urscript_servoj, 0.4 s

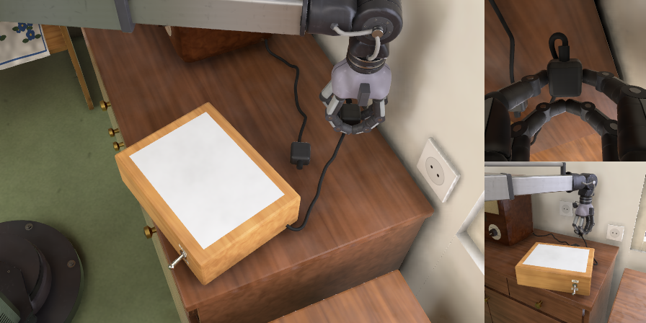R joints 74 230 230 0 -90 -4, 311 -903 79, 0 0 -100, 34 -94 0, 29, tips 18 -22 146, 18 23 146, -18 5 141, -18 -5 141. Torso joints 855. Camera -339 -974 854, 53 23 -82, 39 -92 -1
servoj([1.2902, 0.230, 0.230, 0.0023, -1.5715, -0.0621])
rq_move(195)
set_thumb([0.018, -0.022, 0.146])
set_index([0.018, 0.023, 0.146])
set_middle([-0.018, 0.005, 0.141])
set_ring([-0.018, -0.005, 0.141])
set_torso([0.855])

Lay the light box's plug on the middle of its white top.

servoj([1.2892, 0.230, 0.230, 0.0013, -1.5716, -0.0612])
rq_move(225)
set_thumb([0.018, -0.010, 0.142])
set_index([0.018, 0.005, 0.140])
set_middle([-0.018, 0.007, 0.141])
set_ring([-0.018, -0.007, 0.141])
set_torso([0.902])
